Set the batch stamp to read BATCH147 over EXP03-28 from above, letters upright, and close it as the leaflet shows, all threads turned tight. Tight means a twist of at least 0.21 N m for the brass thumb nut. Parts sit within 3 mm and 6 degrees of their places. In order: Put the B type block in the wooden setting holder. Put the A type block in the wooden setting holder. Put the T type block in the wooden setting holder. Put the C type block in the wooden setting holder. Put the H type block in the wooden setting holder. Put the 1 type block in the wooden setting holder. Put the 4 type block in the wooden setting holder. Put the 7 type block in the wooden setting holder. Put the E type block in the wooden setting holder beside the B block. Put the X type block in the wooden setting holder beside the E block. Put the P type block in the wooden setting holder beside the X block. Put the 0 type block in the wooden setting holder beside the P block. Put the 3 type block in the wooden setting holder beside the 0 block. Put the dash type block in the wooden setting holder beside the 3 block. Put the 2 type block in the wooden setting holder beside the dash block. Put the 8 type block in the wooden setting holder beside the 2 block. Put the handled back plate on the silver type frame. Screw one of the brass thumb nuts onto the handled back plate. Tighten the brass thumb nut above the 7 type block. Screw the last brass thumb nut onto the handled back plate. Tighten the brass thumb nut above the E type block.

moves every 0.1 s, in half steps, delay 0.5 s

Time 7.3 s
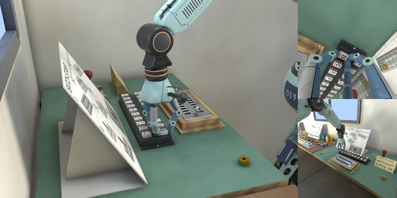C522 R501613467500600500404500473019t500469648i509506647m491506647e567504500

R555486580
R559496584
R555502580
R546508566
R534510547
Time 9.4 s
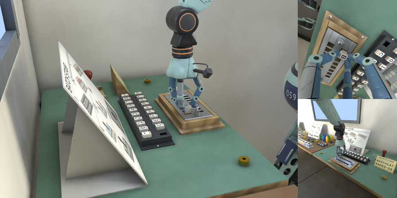C522 R520608495500600499404499472018t500469648i509505647m491505647e578482514

hold
hold
Rt500498500i501501500m499501500
Rt500498499
hold
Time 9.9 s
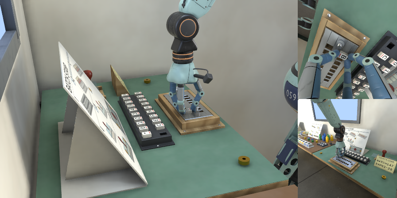C522 R520611495499600499404499472018t500469648i509505647m491505647e576484514

Rt500498499i502500500m498500500
Rt500497500i501500500m499500500
Rt500496500
Rt500496500m499500500
Ri501501500m499501500
Rt500497500
Rm499501500
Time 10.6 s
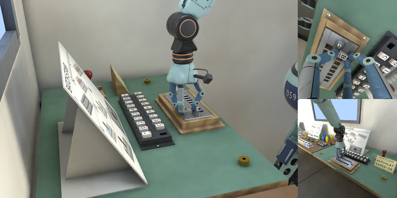C522 R520611495499600499404499472022t500466647i510506647m490506647e576484514

Rt500499500
hold
R500498500
R500488500
R497476503
R488468511
R473464521
R454476538
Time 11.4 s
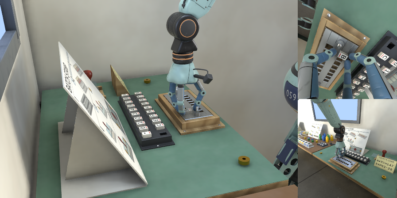C522 R520611495499600499404499472028t500460647i511507647m488507647e576484514

R437488553
R426496561
R423500564
R424502562501502501500
R423500564
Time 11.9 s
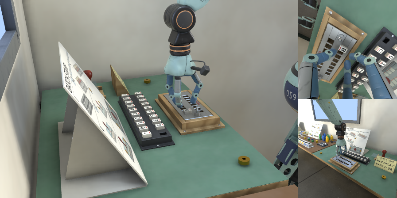C522 R518605497499600499404499473028t500460647i511507647m488507647e577481516

R424500565
R426500564
R424500562500500500500
R424502562
R433508557
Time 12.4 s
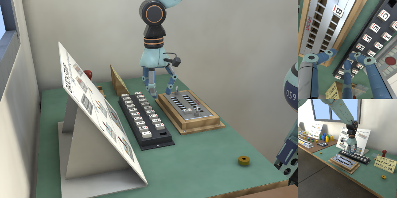C522 R498603513500600499404500473029t500460647i511507647m488507647e568490523

R446514545501500501500
R464522529
R482524513
R491514505
R499506501
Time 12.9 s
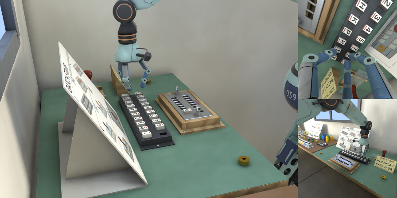C522 R475604532501600499404500473029t500460647i511507647m488507647e555511534

hold
hold
hold
hold
hold
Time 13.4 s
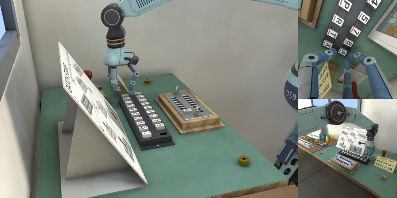C522 R469608538500600500404500473029t500460647i511507647m488507647e552520536

R501506501
R503514503
R501522501
R501524499
R501518499
R500510500
hold
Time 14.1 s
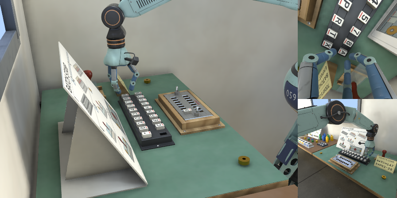C522 R469609538500600500404500473029t500460647i511507647m488507647e552520536

hold
hold
Rt500502501i499499500m501499500
hold
Rt500502500
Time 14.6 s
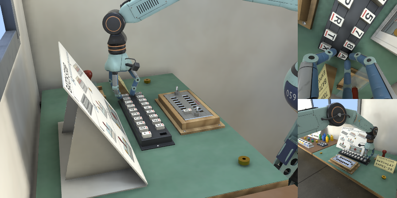C522 R469614538500600500404500473029t500460647i511507647m488507647e551522536

Rt500504500i498499500m502499500
hold
Rt500503500m502499499
Rt500503500
Rt500503500
Rt500503500
Rt500504499
Rt500505499i499499499m501499500
